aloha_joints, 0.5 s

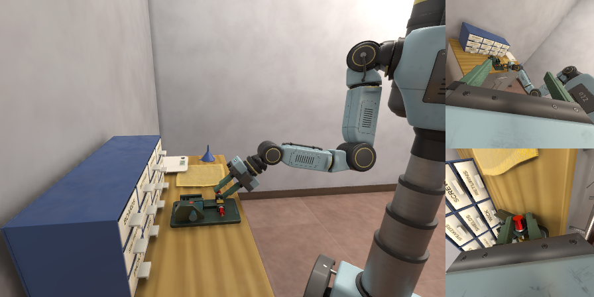R joints 12 -11 47 99 -10 -49 84, 430 -523 847, 57 -52 -64, -45 45 -77, 27. L joints 54 36 -30 87 -51 72 -34, 493 112 1247, -5 -100 -7, -92 1 39, 110. Torso joints 369. Camera 929 -132 1226, -75 -58 -33, -61 79 1
[0.938, 0.623, -0.529, 1.524, -0.898, 1.254, -0.585, 1.00, 0.209, -0.189, 0.812, 1.735, -0.181, -0.861, 1.470, 0.25, 0.369]

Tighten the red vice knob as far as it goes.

[0.937, 0.623, -0.529, 1.525, -0.898, 1.254, -0.585, 1.00, 0.565, 0.091, 0.840, 1.375, -0.308, -1.670, 1.483, 0.25, 0.370]
